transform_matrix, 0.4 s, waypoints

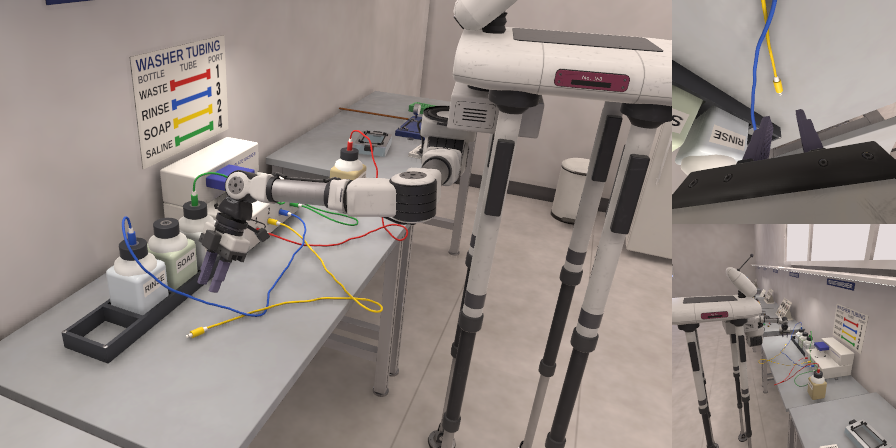R 689 429 128, 23 39 -89, -85 52 1, 34. Base. Camera 183 1409 823, 20 -87 -45, -97 -25 4
matrix: -0.470 -0.851 0.234 0.689 -0.754 0.525 0.395 0.429 -0.459 0.009 -0.888 0.128; gripper: 0.034
base: 0.000 0.000 0.000

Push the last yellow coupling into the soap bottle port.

matrix: -0.485 -0.765 0.424 0.681 -0.572 0.644 0.508 0.445 -0.662 0.004 -0.750 0.084
